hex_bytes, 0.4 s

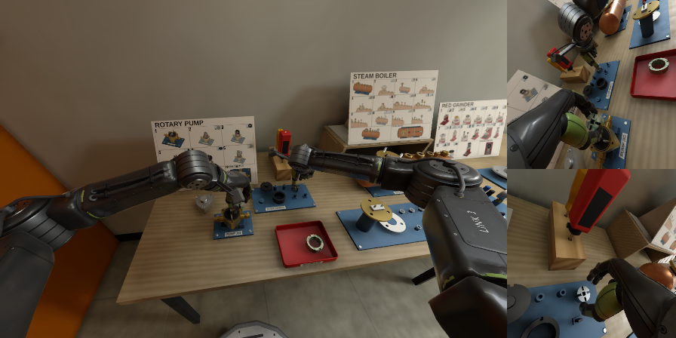R 182 500 509, 0 100 0, 51 0 86, 43, tips 15 18 124, 24 76 125, 6 76 125, -10 40 66, -21 39 60. L -44 420 334, 0 100 0, -63 0 -78, 27, tips 15 -25 124, 24 -67 125, 7 -67 125, -10 -42 56, -22 -42 51. Base. Head -8 40. Camera 561, 0 65 76, 100 0 0

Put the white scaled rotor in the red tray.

7F78088048008008008BE800800800800800800800800800800800800800800800CB261085380A7F7738DF1800800800800800800800800800800800800800800800800800800800800
